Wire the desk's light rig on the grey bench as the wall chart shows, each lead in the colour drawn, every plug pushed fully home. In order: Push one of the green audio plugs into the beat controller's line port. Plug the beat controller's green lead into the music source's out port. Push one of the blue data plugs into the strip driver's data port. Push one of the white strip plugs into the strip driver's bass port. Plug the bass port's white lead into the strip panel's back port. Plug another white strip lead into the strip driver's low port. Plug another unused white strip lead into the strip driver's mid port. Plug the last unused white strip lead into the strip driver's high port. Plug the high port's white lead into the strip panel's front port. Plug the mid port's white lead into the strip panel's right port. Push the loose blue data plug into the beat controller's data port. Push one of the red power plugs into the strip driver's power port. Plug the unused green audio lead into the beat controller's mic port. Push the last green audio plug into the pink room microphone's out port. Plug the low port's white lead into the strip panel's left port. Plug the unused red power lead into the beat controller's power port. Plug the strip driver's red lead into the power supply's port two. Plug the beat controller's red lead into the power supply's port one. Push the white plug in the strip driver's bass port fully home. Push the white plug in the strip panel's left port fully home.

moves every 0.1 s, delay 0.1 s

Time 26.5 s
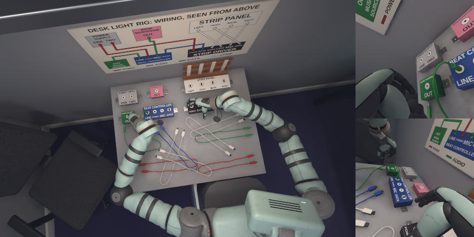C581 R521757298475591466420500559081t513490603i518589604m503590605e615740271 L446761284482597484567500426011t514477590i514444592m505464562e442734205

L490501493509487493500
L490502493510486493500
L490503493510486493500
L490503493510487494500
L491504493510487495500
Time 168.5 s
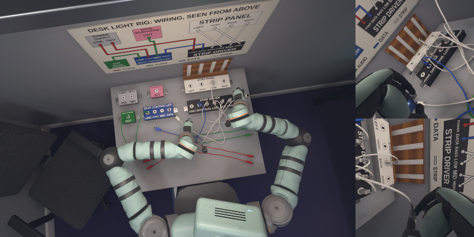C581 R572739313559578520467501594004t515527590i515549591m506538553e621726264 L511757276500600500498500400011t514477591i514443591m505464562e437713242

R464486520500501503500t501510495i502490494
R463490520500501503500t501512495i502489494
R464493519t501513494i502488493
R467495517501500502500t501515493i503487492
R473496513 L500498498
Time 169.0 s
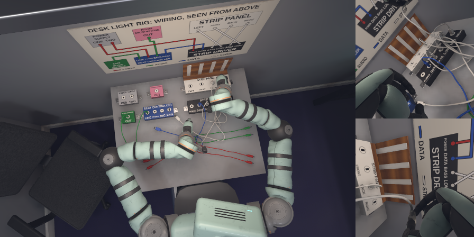C581 R552732325556581517470501595004t514527590i516549592m506538553e600720270 L511757276500600500498500400011t514477591i514443591m505464562e437713241

R485492507i501485491
R496484501501499501500t503515492
R500468499500500504500t503513493i503487492
R500453500499501507500t502509496i501491495
R499446501497501510500t501507497i501493496
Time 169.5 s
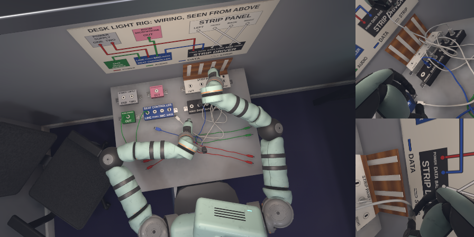C581 R544724329553583517470500595004t514527591i516549592m506538553e590714270 L511757276500600500498500400011t514477591i514443591m505464562e436713241

R497447502496501513500
R494458504496501516500
R493470506496502517500t501509496i502491495
R493483507496502517500t501510495i502490494
R492495507496502517500t501512494i502489493
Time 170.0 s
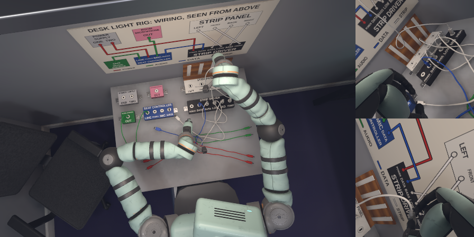C581 R541701332530595508472501596004t514527591i515549592m506538553e584698268 L511757276500600500498500400011t514477591i514443591m505464562e436713241

R492505508496502518500t502513494i503487492
R492513508497502518500t502512494i503488493
R492521507497502518500t501510495i502490494
R493526507496502518500t501512494i502489493
R493531507496502518500t501507497i502492496
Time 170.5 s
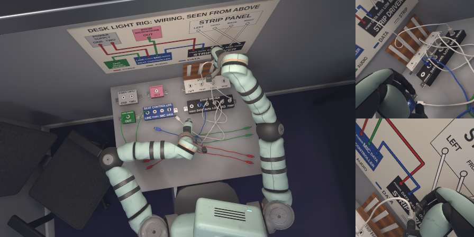C581 R535706337498600499476500597004t514527591i515549592m506538553e584702269 L511757276500600500498500400011t514477591i514443591m505464562e436713241

R493537506496502518500
R494542505496502518500
R495545505497502518500t501509496i501491495
R496548504497502518500t501510495i501490494
R498551502497502518500t502512494i502489493
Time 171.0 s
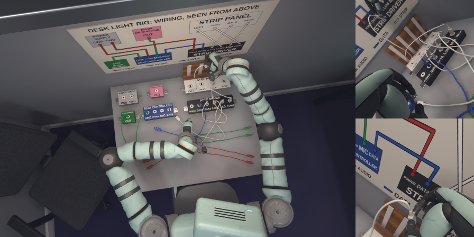C581 R530727341464593493480500598004t514527591i516549592m506538553e592722270 L511757276500600500498500400011t514477591i514443591m505464562e436713241

R500553500497502517500t501511495i502490494
R501552499497501516500t501512494i502489493
R502552499497501516500t501507497i502493496
R503551498498502515500t501509496i501492495
R503540498499502511500t502510496i501490494
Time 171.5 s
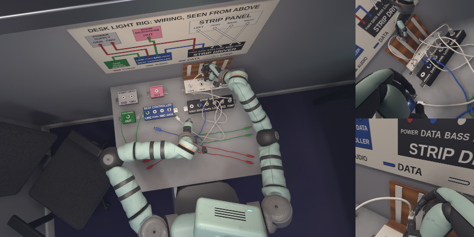C581 R529756342437577489483500599003t514527591i517549592m506538553e599747264 L511757276500600500498500400011t514477591i514443591m505464562e436713241

R502526498499501506500t502509496i501491495
R500513498t501507497i500493496
hold
Rt502507497
hold
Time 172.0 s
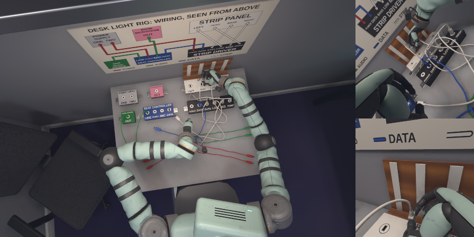C581 R529769341429569489485500599004t514527591i516549592m506538553e599756259 L511757276500600500498500400011t514477591i514443591m505464562e436713241

hold
hold
R501498498
hold
hold
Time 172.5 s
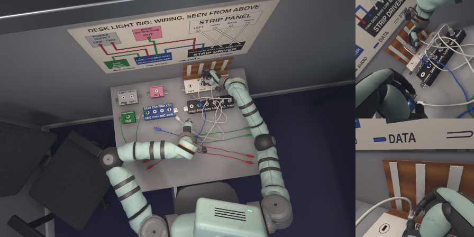C581 R529769341429569489485500599004t515527591i515549592m506538553e599756259 L511757276500600500498500400011t514477591i514443591m505464562e436713241

hold
R500501497501501501500
R500504495502501502500
R500505494502501502500
R500506495502501502500
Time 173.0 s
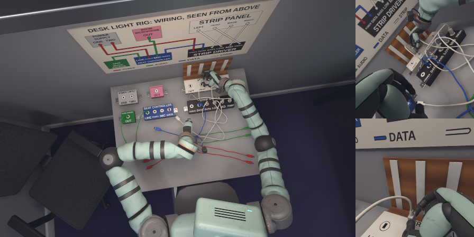C581 R529771340427568491486498599004t515527591i515549592m506538553e600757258 L511757276500600500498500400011t514477591i514443591m505464562e436713241

R500505496
R500504498
R499504499
R499503499
R500501498
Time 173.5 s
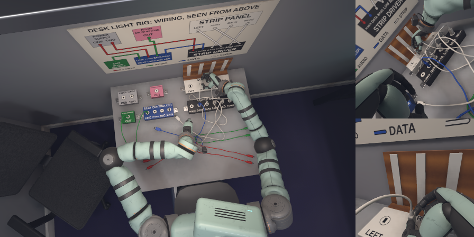C581 R529774340426567493487496599004t515527591i515549592m506538553e601760256 L511757276500600500498500400011t514477591i514443591m505464562e436713241

Rt500509496i501492496
Rt500511495i502490495
Rt500512494i502489494
Rt501514493i503488493
Rt501515492i503486492
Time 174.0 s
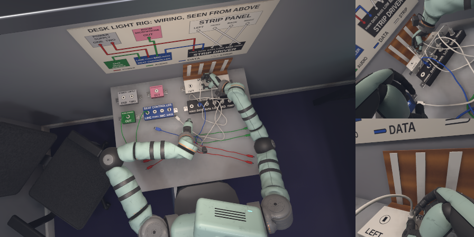C581 R529775340426567493487496599004t515527590i515549592m506538553e601761256 L511757276500600500498500400011t514477591i514443591m505464562e436713241

hold
R499499499500500498500t502517491i504484490
R499499499501500492500t502519490i504483489
R499499498502500485500
R499498498502500482500t501517490i503485490
R499498498502500482500t501515492i503486492
